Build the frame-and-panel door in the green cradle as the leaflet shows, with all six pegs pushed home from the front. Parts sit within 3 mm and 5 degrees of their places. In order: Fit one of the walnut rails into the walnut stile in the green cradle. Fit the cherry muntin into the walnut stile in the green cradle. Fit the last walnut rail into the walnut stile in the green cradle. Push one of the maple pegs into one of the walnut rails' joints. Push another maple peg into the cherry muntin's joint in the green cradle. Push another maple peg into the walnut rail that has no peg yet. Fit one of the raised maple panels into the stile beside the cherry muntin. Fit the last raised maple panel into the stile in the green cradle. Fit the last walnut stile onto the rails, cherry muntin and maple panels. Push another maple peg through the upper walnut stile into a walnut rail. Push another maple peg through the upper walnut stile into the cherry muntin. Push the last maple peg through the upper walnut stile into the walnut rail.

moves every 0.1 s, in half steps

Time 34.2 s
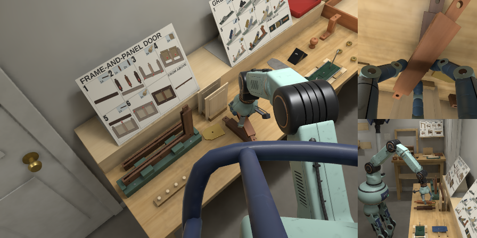C555 R537735410495599516403499477042t500473647i525516647m475516647e551619334

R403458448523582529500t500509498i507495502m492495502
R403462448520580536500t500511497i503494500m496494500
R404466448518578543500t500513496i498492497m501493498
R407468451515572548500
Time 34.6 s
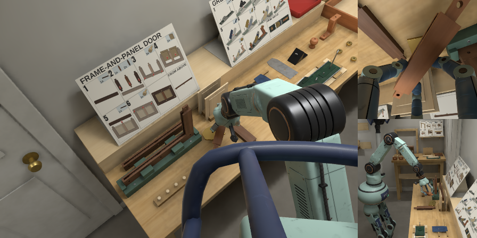C555 R516727400487592537410474534045t500474648i529515648m471515648e544607320

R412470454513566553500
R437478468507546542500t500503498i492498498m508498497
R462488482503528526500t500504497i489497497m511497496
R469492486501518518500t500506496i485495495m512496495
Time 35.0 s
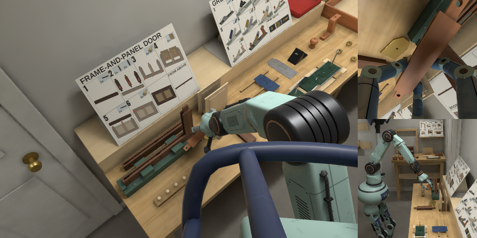C555 R502722393476584550439448559041t500473647i524516647m476516646e541603312

R470490488501514518500t500508496i488494495m510494496
R473490487502514520500t500510496i494493497m506492497
R475492486502514520500t500512497i501492500m500491500
R473492487500516523500
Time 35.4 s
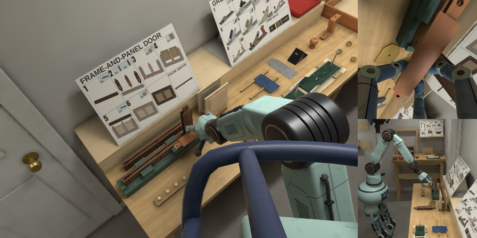C555 R496720390471579554454439565034t500473646i518515645m481515645e539602310

R455486479501528539500
R436478470500538558500
R428476466499540571500t500504499i511500502m491499502
R431478469496536576500t500507499i516499502m486499502
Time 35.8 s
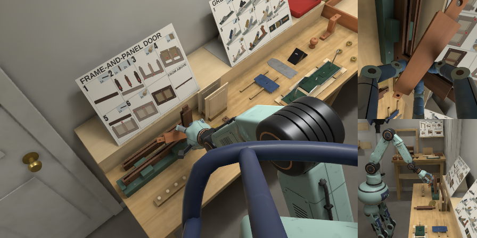C555 R484716385457565563497430571036t500473647i520515646m480515646e536602308

R437480474493532579500t500509498i519498502m482498502
R442482477493526579500t500511497i515497500m486497500
R445484480493522579500t500512495i505495499m494494499
R447488481491520579500t500513494i497493498m504493498
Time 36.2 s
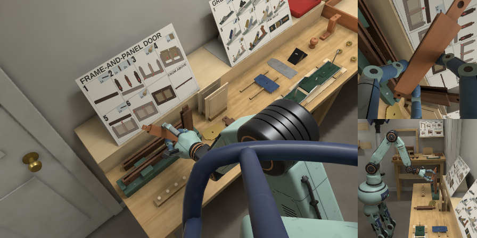C555 R470711380441538571550448570054t500475647i537517648m465517648e528607311

R452494484490518577500
R456502485492516575500
R466512489495512566500t500500501
R473520491498510552500
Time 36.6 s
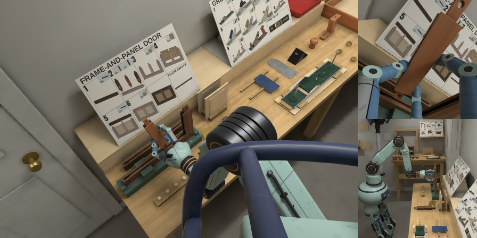C555 R460710377436510577576488564053t500474647i536516647m466517647e515620317

R484528496499506534500t500501500m503493499
R493530498500504515500t500506498m502495499
R500520500t500510496i499496499m501495499
Rt500513494i500495499
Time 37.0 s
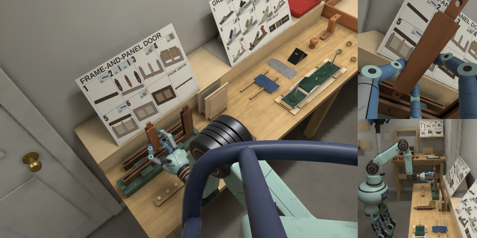C555 R458715376438500579579500562053t500472648i535514647m466514647e508629320

hold
hold
Rt500504500
R499504498t500506500
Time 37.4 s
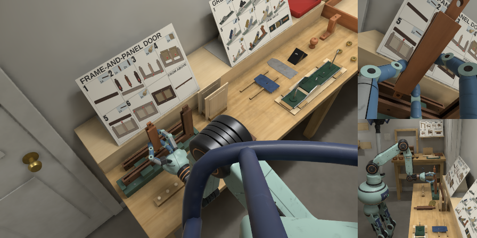C555 R458715377438500579579500562053t500473647i536515647m466515647e508629320

R501508498t500508500
R503510495499500498500t500512498
R503510495498500499500t500515495
R501510498498500499500t500517492
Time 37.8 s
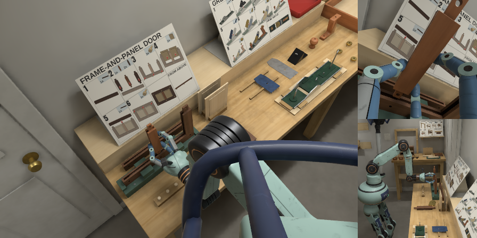C555 R459717376438501579579500562052t500473649i536514647m466515647e507630321

R499510502
R498510507
R498510507
R501510502t500499500
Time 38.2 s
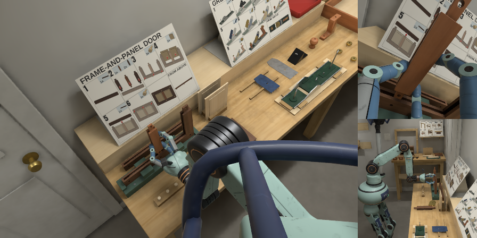C555 R458719377438502579579500562052t500476647i536516647m466517647e507632322

R501510498
R501512496t500501500
R500498500t500506498m498494499
Rt500511497
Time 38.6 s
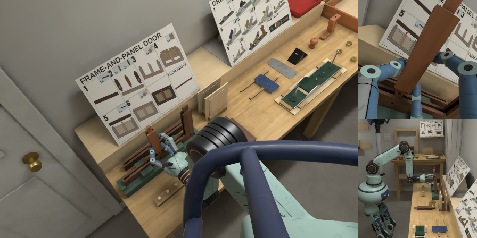C555 R459720377438502579579500562053t500471648i537512647m468514647e506633322

Rt500515495i500496499
hold
hold
Rt500505499
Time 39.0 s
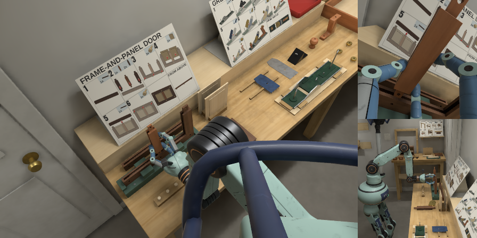C555 R459720377438502579579500562052t500473647i536514647m467515647e507633322

Rt500507498
R499496498t500509497
R499494498t500512495
Rt500515494
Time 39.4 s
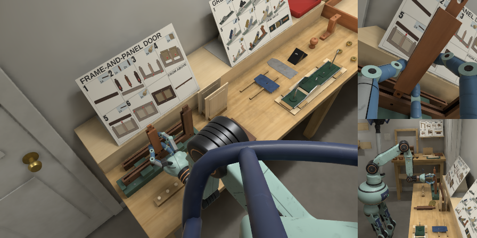C555 R458719376438502579579500562052t500473647i536514647m467515647e507632322

Rt500517493
hold
hold
hold
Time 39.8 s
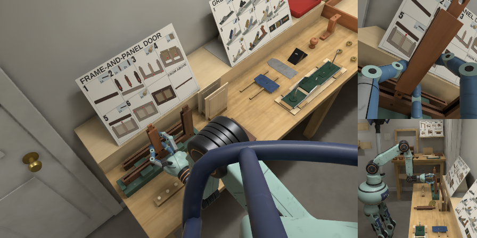C555 R458719376438502579579500562052t500475646i536515647m467516647e507632322

R499500496502500501500
R498502494503500503500
R498506499
R497508505
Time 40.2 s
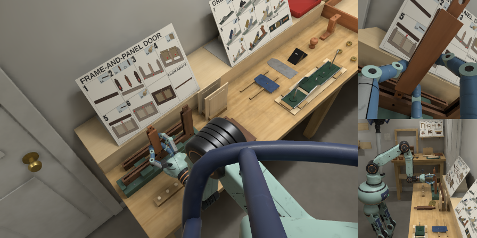C555 R458720376438500579579500562052t500475646i536515647m467516647e506634322

R498508509
R500508506
R501510502
R499510498
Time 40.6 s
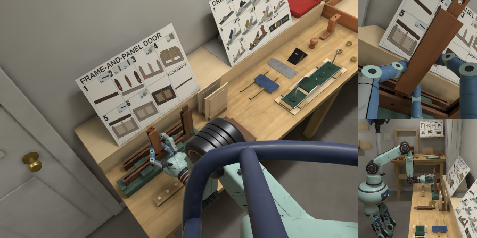C555 R458722377438500579579500562052t500475646i536515647m467516647e505636323

R501510496
R501512496
R501514498
R500498500
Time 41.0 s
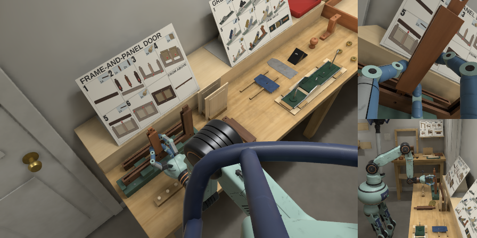C555 R458723376438499579579500562052t500475646i539515647m469517647e504638323

hold
R500498500500500500500
hold
hold
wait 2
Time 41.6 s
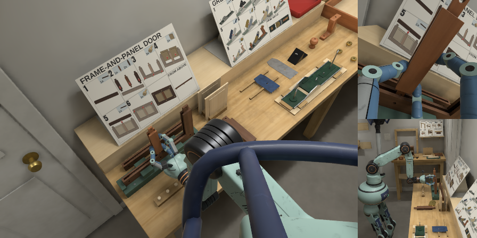C555 R458722376438500579579500562052t500475646i538516647m468517647e505637323

R501500498498500501500
R499500498498502501500
R499502498498504501500
R499506498
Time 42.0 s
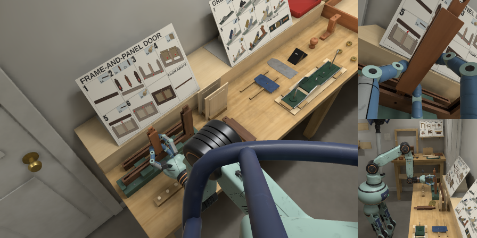C555 R458723376440500580580501560052t500475646i538516647m468517647e504637322

R502510499500496500500
R502512499500494500500
R502510499498500501500
R499510498498504501500
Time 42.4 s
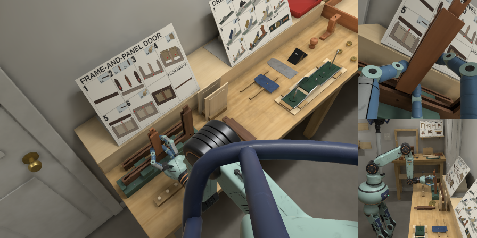C555 R458725376439500579579502561052t500475646i538516647m467517647e504639324

R499512498500500500500
R502512499500496500500
R502510501
R500508500500502500500
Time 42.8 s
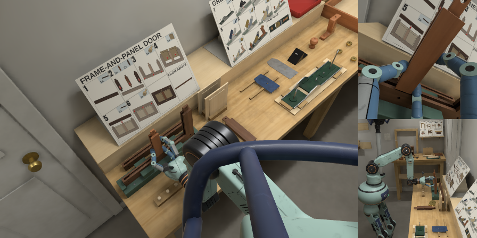C555 R458727376438500579579502562052t500475646i538516647m468517647e503641325

Rt500500501
R500498500499498498500
Rt500502500i499494499m496493499
Rt500507498
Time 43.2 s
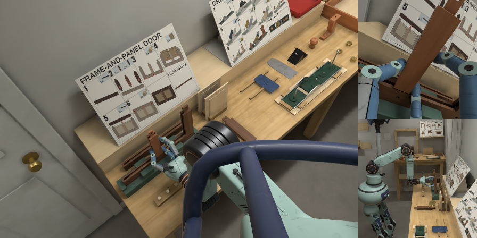C555 R458727376438500578578501562053t500471648i537512646m468515647e503641325

Rt500511497
Rt500514495i501496500
hold
hold
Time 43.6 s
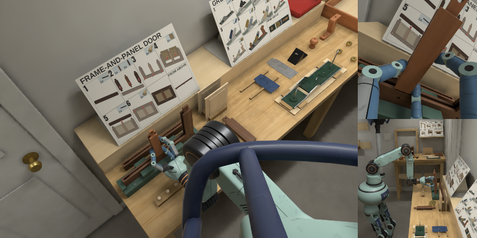C555 R458727376438500578578501562053t500473647i538514647m467516647e503641325

R500500500499496502500t500504498
R501500502t500505497
R501500504498496501500t500507496
R501500502500496500500t500511496
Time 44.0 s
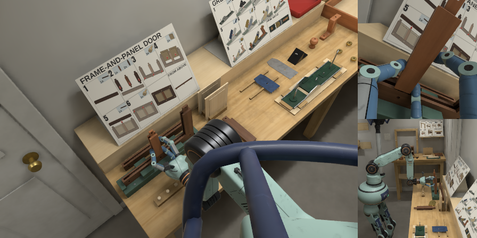C555 R458727376436501577577502564053t500472647i538513647m467515647e504640326

R501500502500496500500t500515496
R499502504t500517495
R499508504
R500500500t500503499
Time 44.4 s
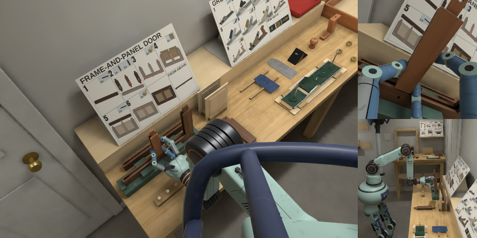C555 R458727376435501576576502565052t500473647i538514647m468516647e505641326

R501498502t500504498
Rt500506497
Rt500511496
Rt500515495
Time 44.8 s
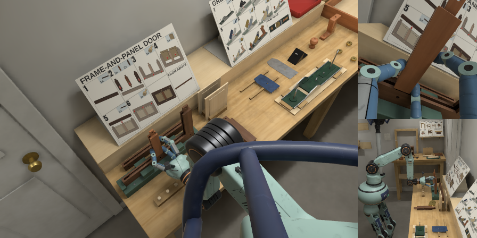C555 R458727377435501576576502565053t500472647i538513647m467515647e505640326

Rt500518494
R499500502
R497500505500498500500
R498500507
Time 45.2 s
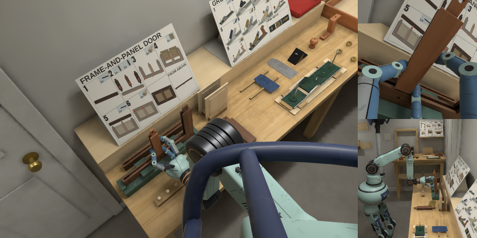C555 R458727377435501576576502565053t500474647i537515647m467516647e505640326

R498502507t500502499
R497506505500500500500t500503499
R499500502t500505498
Rt500510497i500497500m496496500
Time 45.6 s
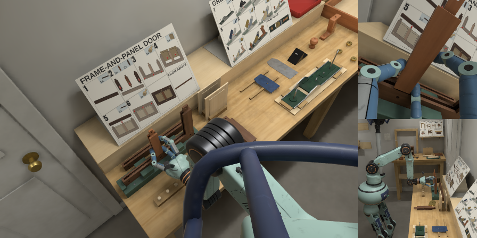C555 R458727377436502576577502564054t500471648i538512647m467515646e505640326

Rt500514496
Rt500517494i501496499m498495499
hold
hold
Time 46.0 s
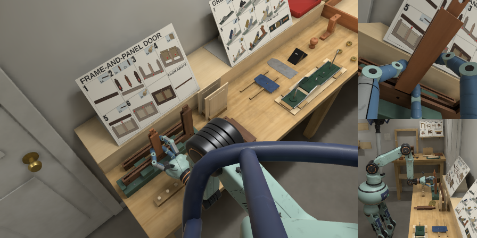C555 R458727377436502576576502564053t500474647i538515647m467516647e505639326

Rt500501500i501497500m499497500
R497502503500500500500t500499500i500500501m499500500
Rt500498500i502501500m498501500
Rt500497499i504502500m495502500
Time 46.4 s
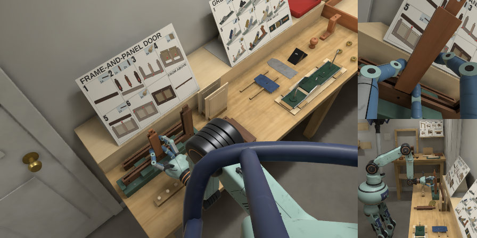C555 R458727377436502577577502564056t500471648i539515647m467516646e505639326

R499500504502500501500t500486499i507506500m490505500
Rt500485499i504507500m490507500
Rt500491499i498504500m490509500
Rt500499500i494501500m490510500
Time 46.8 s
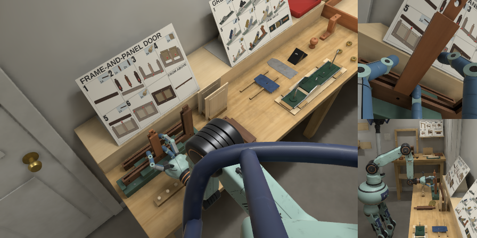C555 R458726377436502577577502564071t500457646i541521647m464519646e505639325

Ri493499500m489509500
Rm489509500
Rt500501500m488508501
hold
Rm487507501
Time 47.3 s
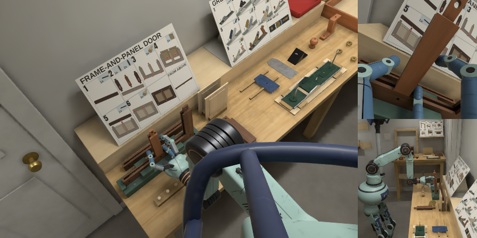C555 R458726377436501577577502564068t500459647i536520647m463523647e505639325

R507506496t500494500i505503500m481510499
R518506483m480510499
R538506473497502497500m480509498
R562506470490504488500m483506498
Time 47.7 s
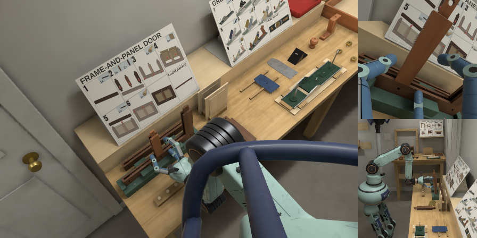C555 R464727372437504577577501563087t500453647i540523647m448532646e506638325

R586510489481508478500m492501499
R601514522472514466500m505496501
R607518547467516457500m515491501
R607520555466516453500m514492501
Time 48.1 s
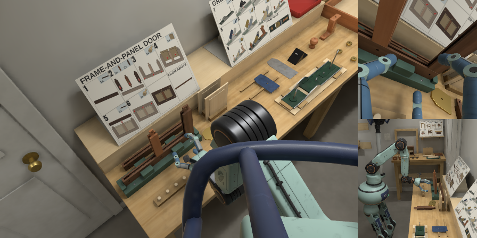C555 R486731378449535579582492556083t500453647i541523647m453527647e519625326

R606522560465516456500m509495500
R605520562463516456500
R605520562463514458500m502499500
R605520562465510462500
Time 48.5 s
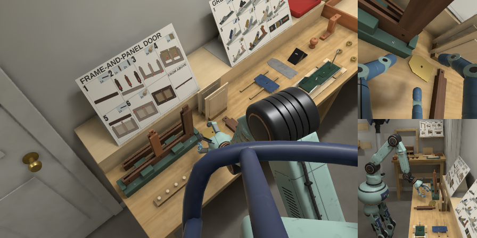C555 R509737391473567569583480551078t500453647i541523647m459523647e536613323

R605518564464508467500
R604516560463504471500
R596516554466502474500
R581514546472500481500
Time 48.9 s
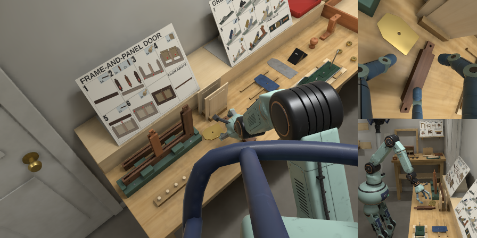C555 R531740403489586550580477555078t500453647i541523647m459523647e547613327

R562512535478500487500
R548510524483500492500
R535506515490500494500
hold
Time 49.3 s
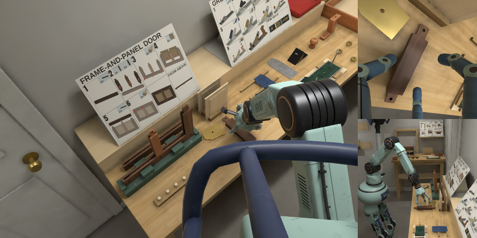C555 R540742407494591541579479558078t500453647i541523647m459523647e551615331

hold
R500500500500500500500
R500500500
hold
hold
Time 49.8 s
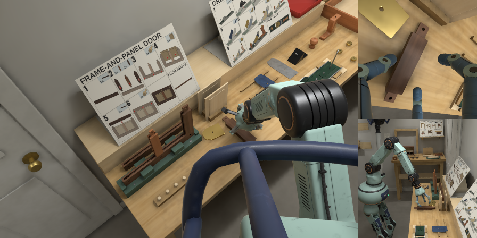C555 R540742407494591541579479558078t500453647i541523647m459523647e552616331

R500504500491500498500
R501508502481500497500
R501512504470500498500
R501512504466500497500
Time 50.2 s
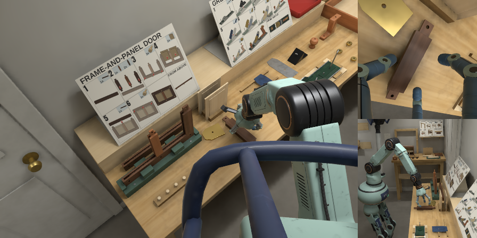C555 R540744407495596529579486560078t500453647i541523647m459523647e551618333

R501514504463500496500
R502516506465500493500
R502526506473500493500
R501538504482502495500
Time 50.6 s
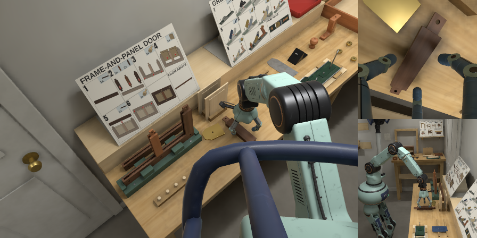C555 R541748407499600505578498562078t500453647i541523647m459523647e551628340

R500540500
R500536500498500501500
R500522500
R500508500500500500500
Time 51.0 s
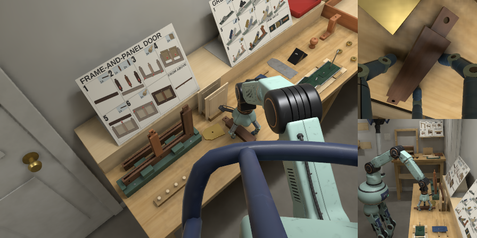C555 R541755407500600501579500562078t500453647i541523647m459523647e550634344

hold
hold
Rt500515500i497498500m512493500
Ri487493499
Rm512494499
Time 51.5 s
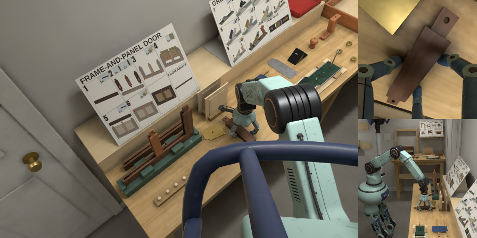C555 R541755407500600501579500562062t500464647i537521647m466519647e550634344

R500500500m512494499
Rt500505499i496497500m512493498
Rt500507498m511492498
Rt500510498m507492498
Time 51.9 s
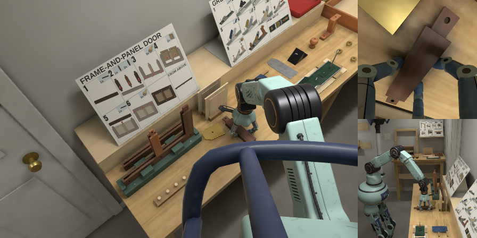C555 R541755407500600501579500562049t500465647i529518647m476516646e550634344

Rt500512497m502492499
Rt500513496m498492499
Rt500515495m494491498
hold
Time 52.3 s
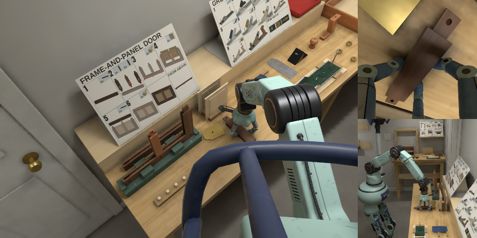C555 R541755407500600501579500562049t500467647i528520647m474516647e550634344

hold
R500472500t500501500m499500501
R497444497m499500501
R483422482509500504500
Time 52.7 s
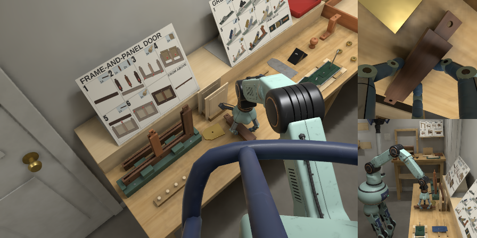C555 R540749407500600501579500562051t500466647i527519647m472517647e550630342

R465418464519500509500t500504499m499498501
R448426446526500511500t500506498m499497500
R436440435528500513500t500508498m500496500
R427450433531500514500
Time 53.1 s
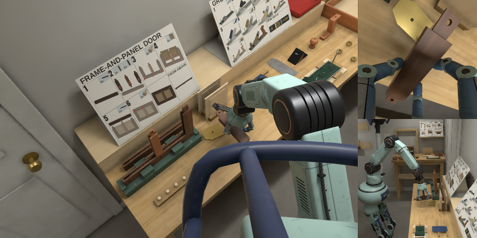C555 R530734397492598519579494561051t500466647i528519647m472517647e548611326

R424458434531500514500
R422462435531500514500t500502500m501499499
R420464435530498517500t500503499m501498498
R414466439531496521500t500505499m502497497
